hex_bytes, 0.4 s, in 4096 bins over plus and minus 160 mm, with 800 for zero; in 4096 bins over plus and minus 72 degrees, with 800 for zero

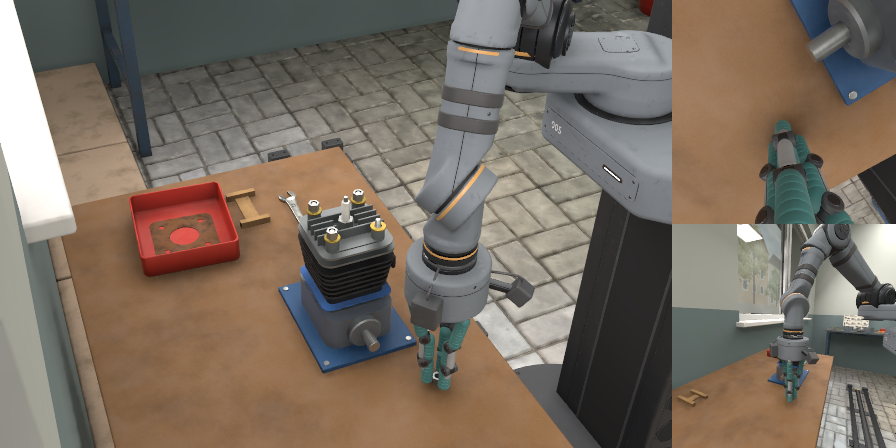R 131 834 772, 0 100 1, -53 -1 85, 12. Base. Camera 852, 0 61 80, 100 0 0

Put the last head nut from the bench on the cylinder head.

8078B44B58017FF59CFFF800800800
